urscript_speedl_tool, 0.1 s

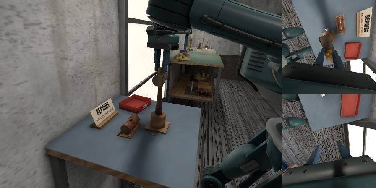R 198 85 913, 1 100 0, -93 1 35, 54. L 78 134 637, 0 100 -1, -68 0 73, 26. Base. Camera 390, 1 35 94, 100 -2 0

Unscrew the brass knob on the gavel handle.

speedl(in_tool([0.000, 0.000, 0.000, 0.00, 0.00, 0.00]), a=5) # right
rq_move(131) # right
speedl(in_tool([0.000, 0.000, 0.000, 0.00, 0.01, -2.24]), a=5) # left
rq_move(219) # left
set_base([0.000, 0.000, 0.00])
